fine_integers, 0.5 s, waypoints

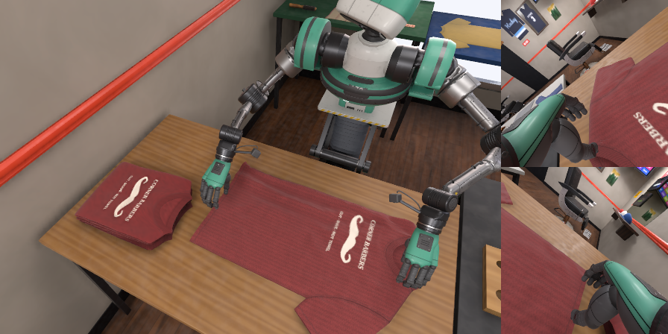R 610 -298 886, 13 0 -99, 99 0 13, 57, tips 15 11 125, 21 83 125, 4 83 125, -13 83 122, -28 85 109. L 607 294 890, 12 0 -99, -99 -1 -12, 57, tips 15 -11 124, 21 -83 125, 4 -83 125, -13 -83 122, -27 -86 109. Base. Camera 1127 102 1746, -59 -32 -74, -45 89 -3
60957,-29764,88554,21575,21568,1390,5668,1478,1101,12461,2146,8263,12537,397,8274,12543,-1252,8334,12174,-2755,8504,10948,60696,29383,89021,-21716,21467,-1365,5687,1500,-1086,12415,2102,-8266,12535,366,-8279,12514,-1250,-8319,12173,-2732,-8584,10931,0,0,0

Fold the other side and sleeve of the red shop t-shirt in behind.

65402,-29644,87938,22260,22235,-75,5704,1485,1079,12460,2143,8281,12538,401,8283,12541,-1248,8351,12176,-2752,8502,10949,65103,29518,88253,-22372,22169,142,5707,1516,-1115,12412,2099,-8284,12535,369,-8290,12514,-1247,-8337,12174,-2723,-8583,10932,3,-10,-1
